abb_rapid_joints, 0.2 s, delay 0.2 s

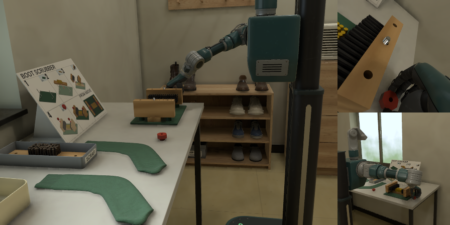R joints 83 84 -106 124 42 -49 62, 455 -306 787, -1 0 -100, 100 -4 -1, 26, tips 15 25 124, 21 68 126, 4 65 125, -12 60 122, -28 62 109. Torso joints 601. Base. Camera 122 1235 1176, 22 -94 -27, -97 -22 -5
MoveAbsJ [83.3,84.2,-106.2,123.8,42.4,-48.6,61.8], vmax, fine, tool0;
g_MoveTo 26.3;
Set_thumb [14.8,25.0,124.1];
Set_index [21.0,67.8,125.6];
Set_middle [4.2,64.7,125.3];
Set_ring [-12.3,60.3,121.7];
Set_little [-27.8,62.3,109.3];
Set_torso [601.5];
Set_base [0.0,0.0,0.0];

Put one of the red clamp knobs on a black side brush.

MoveAbsJ [86.1,86.0,-103.0,125.7,48.5,-52.3,57.3], vmax, fine, tool0;
g_MoveTo 11.3;
Set_thumb [16.8,41.9,120.1];
Set_index [20.6,56.0,122.6];
Set_middle [3.7,59.3,123.5];
Set_ring [-12.3,60.1,121.7];
Set_little [-27.9,62.7,109.3];
